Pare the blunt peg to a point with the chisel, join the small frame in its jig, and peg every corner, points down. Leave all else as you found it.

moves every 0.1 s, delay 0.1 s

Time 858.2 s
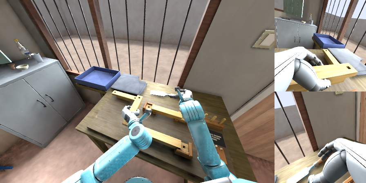C543 R557597349467558575592500540056t515511624i521582625m504582626e574613250 L497613333530557576593500463033t515479624i521431625m504430626e448609249 E491543

L532511493e517489516
L521512495500499499500e511491512
L511512497e505495508
L504509499e501497505
L500506499499501500500
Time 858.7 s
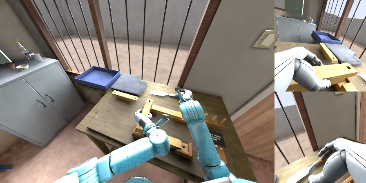C543 R557597349467558575591500540056t515511624i521582625m504582626e574613250 L512619330530557577593500464033t515479624i521431625m504430626e456604257 E491543

hold
hold
hold
L500500501499500501500
L500501501e499497506
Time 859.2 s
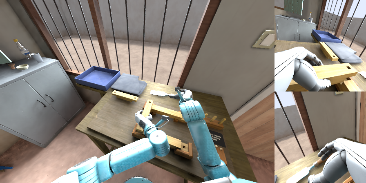C543 R557597349467558575591500540056t515511624i521582625m504582626e574613250 L512620330530558576593500463033t515479624i521431625m504430626e455604257 E491543

L500505500e497496507
L499510499499500500500m500516494e496498505
L497509500e496498504
L497505500e495498505
L498502500497500501500e497496507
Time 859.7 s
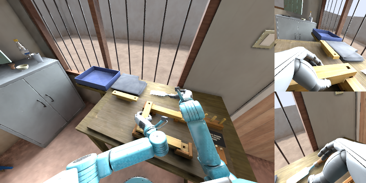C543 R557597349467558575591500540056t515511624i521582625m504582626e574613250 L511624330530559575593500463033t516479624i521431625m503431625e454603260 E491543

L499502501495500502500e500495508
L500502502496500502500
L501503503499500501500
L501504502502500499500
L500505500505500498500
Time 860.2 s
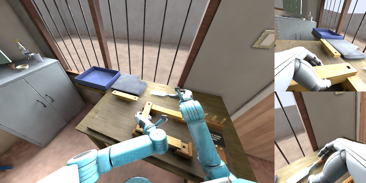C543 R557597349467558575591500540056t515511624i521582625m504582626e574613250 L511625331529562573593500463033t516479624i520431625m503431625e454601263 E491543

L500506498
L500507498
L501507499
L501507499
L501504499
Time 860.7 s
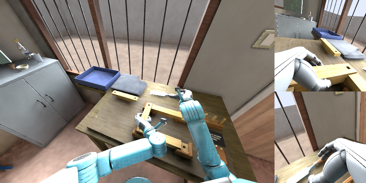C543 R557597349467558575591500540056t515511624i521582625m504582626e574613250 L512629330530559575593500463033t516479624i520431625m503431625e454602261 E491543

hold
Lt502463487
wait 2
L500501500t501481495i500513496m501508497
Lt501500500i500501500m500501500
Lt500501500i500499500m500499500
Lt500501500i500498500m500499500
Lt500501500i500498500m500498500
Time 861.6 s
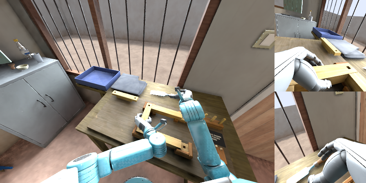C543 R557597349467558575591500540056t515511624i521582625m504582626e574613250 L512629330530559575593500463037t516481624i521429626m503429626e454602261 E491543

Lt500502500i500498500m500498500
Lt500506500i500493500m500492500
Lt499508500i500490500m500489500
Lt499506500m501492500
Lt499502500
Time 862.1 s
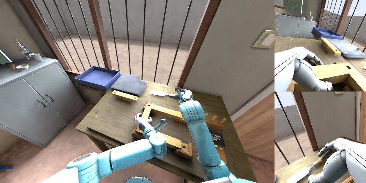C543 R557597349467558575591500540056t515511624i521582625m504582626e574613250 L512630330530559575593500463050t516487624i521422626m503421626e454602260 E491543

hold
hold
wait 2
Rt500498500i500502500m500502500 L500493499
L499485499
L497475498e495496507
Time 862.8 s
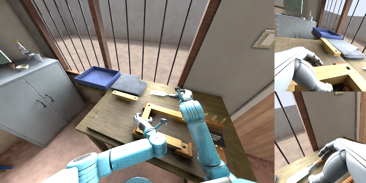C543 R557597349467558575591500540057t515510624i521583625m504583626e574613250 L512628330530559575593500463056t515489624i521418626m504418626e454602261 E491543

R499500500 L494467497501499500500e493495509
R494501502500499500500 L486464496e488496509
R488503505500496500500 L475466497500498500500e480497509
R477506509500493500500 L462475498500497500500e470498508
R467508513500490500500 L454483498500496500500e466506495
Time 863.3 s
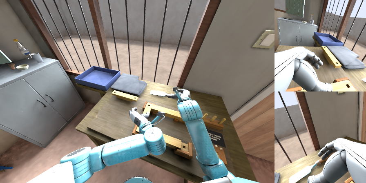C543 R554598351464558574590500544059t515510624i521584625m504584625e574613250 L504611328528559576594500465056t515489624i521418626m504418626e448600265 E491543

R458509517500488500500 L448489499500496500500e467514480
R452511519500486500500e495496519 L444491499500496500500e466515475
R449512520500485500500e501494524 L442492499501495500500e461507481
R449512520500484500500e499493525 L443492499501495500500e462504482
R450512520500484500500e492493523 L443492500501495500500e469507474
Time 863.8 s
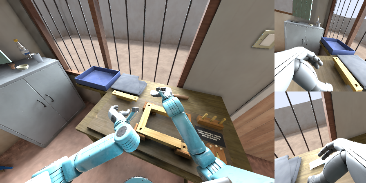C543 R529603360448558563577500563059t515509624i521584625m504584626e571612259 L475605328523558578596499472056t515489624i521418626m504418626e430605257 E491543

R449511520500484500500e489493524 L443492499501495500500e477510466
R448511520500485501500e494488530 L443492499501495501500e477507468
R449512520500485500500e494485532 L443492499500495501500e470499476
R450512521500484500500e494482534 L443492499500496500500e464492482
R450511520500484500500e488481532 L443492499501496500500e462488483
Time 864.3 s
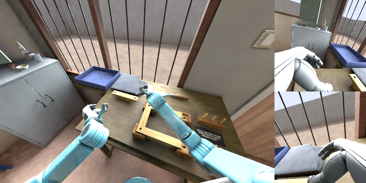C543 R502609370433558546557500582059t515509624i521584625m504584625e566606273 L445601327517558580598500480056t515489624i521418626m504418626e414607243 E491543

R455510519500486501500e483483527 L443492499501495500500e463485483
R461509516500489501500e481485521 L444492499500495500500e465483482
R472506511500492500500e485488515 L450493499500496500500e469484483
R482504507500494500500 L458494499500497500500e475485485
R491502503 L469495500501497500500e482488489
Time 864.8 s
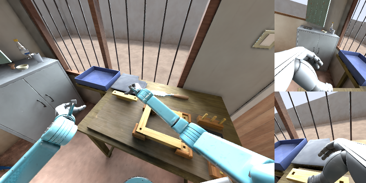C543 R482614377425558532539500592059t515509624i521584625m504584625e559598286 L417597327511558581599500486056t515489624i521418626m504418626e396599234 E491543

L480497500
R500500500 L490499500500499501500
hold
L500500500
hold
hold
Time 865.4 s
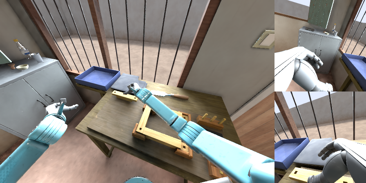C543 R480614378424558530537500593059t515509624i521584625m504584626e557597287 L409596327509557581599500489056t515489624i521418626m504418626e390596231 E491543

R497507501
R493516502
R490527503
R488533504
R490533504
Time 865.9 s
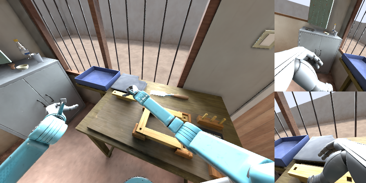C543 R477622379424558530537500593059t515509624i521584625m504584625e554597287 L409596327509557581599500489056t515489624i521418626m504418626e390596231 E491543

R494527503
R497519501
R499513500
R499506500
R500502500
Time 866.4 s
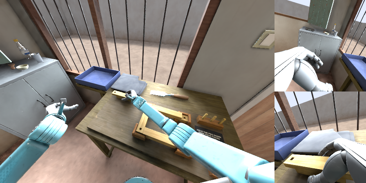C543 R475634380424558530537500593059t515509624i521584625m504584626e547597286 L409596327509557581599500489056t515489624i521418626m504418626e390596231 E491543

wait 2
R500500500
Rt500504500i500497500m500497500
Rt500506500i500494500m500495500
Rm500495500
Rt500505500i500495500m500495500
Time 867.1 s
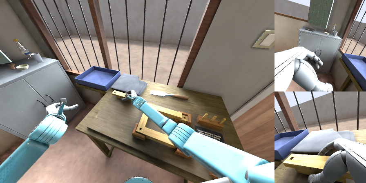C543 R475634380424558530537500593052t515513624i521580625m504581626e546597285 L409596327509557581599500489056t515489624i521418626m504418626e390596231 E491543

Rt500504500i500495500m500495500
Rt500504500i500495500m500494500
Rt500504500i500496500m500495500
Rt500504500i500496500m500494500
Rt500504500i500496500m500494499
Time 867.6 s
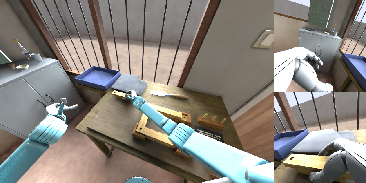C543 R475634380424558530537500593039t515519624i521573625m504573626e546597286 L409596327509557581599500489056t515489624i521418626m504418626e390596231 E491543

Rt500499500i500496500m500500499
Rt500506499m500497499
Rt502521495i500489497m500493498
Rt503534489i499481494m500488496
Rt504537487i499478493m501487496
Rt504537487i499478493m501486496
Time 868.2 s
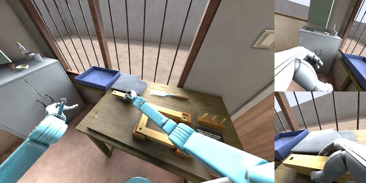C543 R475634380424558530537500593034t515521624i521570625m504571625e546597286 L409596327509557581599500489056t515489624i521418626m504418626e390596231 E491543

Ri500477493
hold
Rm500486495
hold
hold
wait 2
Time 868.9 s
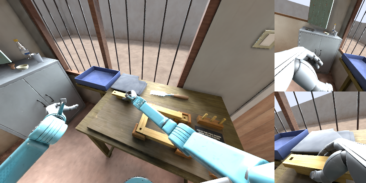C543 R475634380424558530537500593033t515521624i522570625m504570625e546597286 L409596327509557581599500489056t515489624i521418626m504418626e390596231 E491543

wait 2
R500499500
R500495500
R500488500
R500478500
R501471499e511498505
R505467496500502500500e513500502
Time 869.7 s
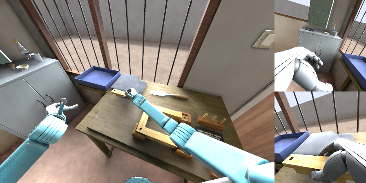C543 R475627380424558530537500593033t515521624i522570625m504570625e548597286 L409596327509557581599500489056t515489624i521418626m504418626e390596231 E491543

R510469491500505500500e512505496
R518476484500509500500e511513486
R526485478500513500500e516516482
R533493473500517500500e525514483
R537497469500518500500e527512483
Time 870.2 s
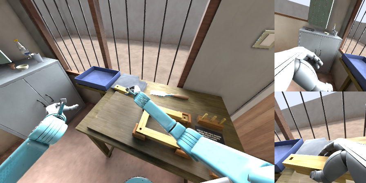C543 R484615373430558542551500586033t515521624i522570625m504570625e555601282 L409596327509557581599500489056t515489624i521418626m504418626e390596231 E491543

R538499468500519500500e526510483
R538500467500519500500e520510480
R538501468500520500500e513512475
R538501468500520500500e505515468
R539500468500520500500
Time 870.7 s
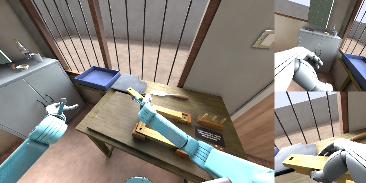C543 R504614357448558563577500564033t515521624i522570625m504570625e567607271 L409596327509557581599500489056t515489624i521418626m504418626e390596231 E491543

R538500468500520500500
R538501468500520500500
R538501469500520499500
R538501469500520499500e505505476
R538500469500520499500e506504478
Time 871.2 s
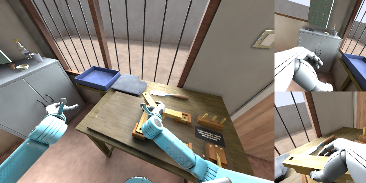C543 R525614340473558577594500533033t515521624i522570625m504570625e568613255 L409596327509557581599500489056t515489624i521418626m504418626e390596231 E491543

R538500469500520499500e505503478
R537501469500520500500e499504472
R538501469500520500500e494504467
R538500469500520499500
R538500470500520499500
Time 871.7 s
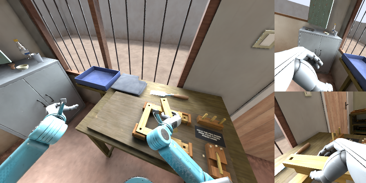C543 R546614324501558582600500499033t515521624i522570625m504570625e569615242 L409596327509557581599500489056t515489624i521418626m504418626e390596231 E491543

R537501471500519499500e498500475
R534504473500518499500e494499472
R529507476500516500500
R521511482500512500500
R514513489500508499500
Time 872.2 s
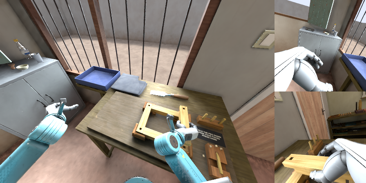C543 R565616310526558578595500468033t515521624i522570625m504570625e568614228 L409596327509557581599500489056t515489624i521418626m504418626e390596231 E491543

R507512494500504499500
R502510498
hold
hold
hold
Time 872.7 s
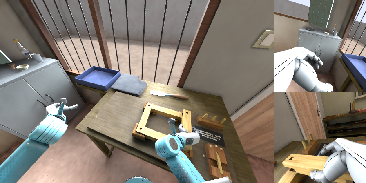C543 R567621308530557576593499464033t515521624i522570625m504570625e569614225 L409596327509557581599500489056t515489624i521418626m504418626e390596231 E491543

R500502499
R501505499499501500500
R501509499
R500511499
R501509498
R503506498499499501500
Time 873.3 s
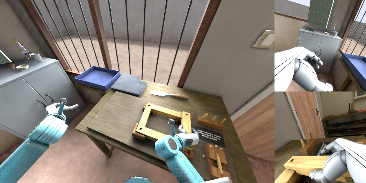C543 R568624308531558576593499463033t517522624i522570625m504570625e569614224 L409596327509557581599500489056t515489624i521418626m504418626e390596231 E491543

R502504499497500501500
R502505500495500501500i498477492m501488497
R502506502496500501500
R503507503
R502509502501501499500t498537487
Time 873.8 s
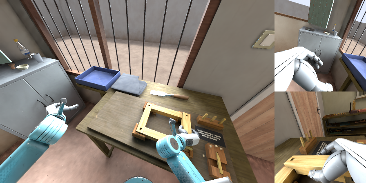C543 R568625308529561574593500464033t519521624i521570625m505569625e569614224 L409596327509557582599500489056t515489624i521418626m504418626e390596231 E491543

R502510501504501498500
R501512500503501498500
R501514500t500537486i500477492m500488495
R500517501
R500518501e500501503
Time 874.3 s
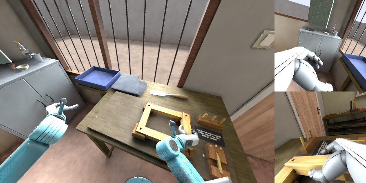C543 R568626308528558576594501465032t522522624i520570625m505568625e570613223 L409596327509557582599500489056t515489624i521418626m504418626e390596231 E491543

R500518502
R500517502
Rt494536487
hold
hold
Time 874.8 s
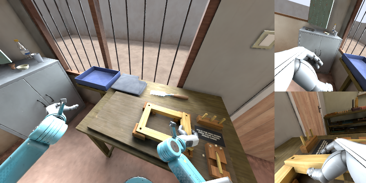C543 R568627308526558577594502467032t526522623i521571625m505568624e572613223 L409596327509557582599500489056t515489624i521418626m504418626e390596231 E491543

R501501502500500500500
hold
hold
hold
hold
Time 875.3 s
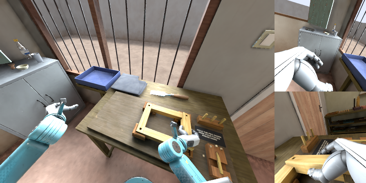C543 R568626308525559577595502468032t524523624i520571625m504568624e573613222 L409596327509557582599500489056t515489624i521418626m504418626e390596231 E491543

hold
R500500500500500500500t497535487m500488496
hold
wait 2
R500500500500500500500
Rt499535487
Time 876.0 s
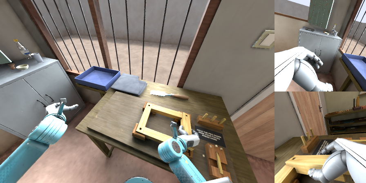C543 R568626307525558577595502468032t523523624i520571625m504568625e572613221 L409596327509557581599500489056t515489624i521418626m504418626e390596231 E491543

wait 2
Rt499526492i500483495m501492497
Rt500508498i500495499m500497499
Rt500499500i500501500m500501500
Rt500499500i500501500m500501500
Rt500499500i500502500m500502500
Rt500498500i500502500m500502500
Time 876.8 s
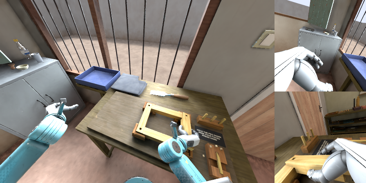C543 R568626307525559577595502468037t523520624i520574626m504570625e572613221 L409596327509557581599500489056t515489624i521418626m504418626e390596231 E491543

Rt498494500i500506500m500507500
Rt495490500i500509499m500511500
Rt494493501i501508500
Rt495496501i501505500
Rt496499500i501500500m501502500
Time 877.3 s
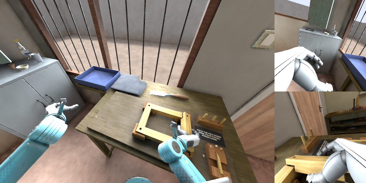C543 R568626307525558577595502468056t518511624i521583625m503581625e572613221 L409596327509557581599500489056t515489624i521418626m504418626e390596231 E491543

hold
hold
hold
R501509500501501507500
R502516500502501513500
R503512500503501516500
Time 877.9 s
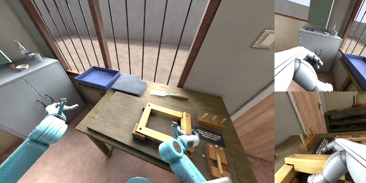C543 R568628308522559578594509467056t515511624i521583625m504582625e572613221 L409596327509557581599500489056t515489624i521418626m504418626e390596231 E491543

R503506500503501516500
R503504501504502516500
R503502501504502516500e506497492
R503502501505502516500
R503502501505502515500
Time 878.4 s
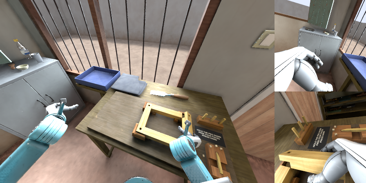C543 R569630307506560579586537466056t515511624i521583625m504582625e573611217 L409596327509557581599500489056t515489624i521418626m504418626e390596231 E491543

R501501500503501510500
hold
R500501501
hold
hold
Rt500506500i500495500m500495500
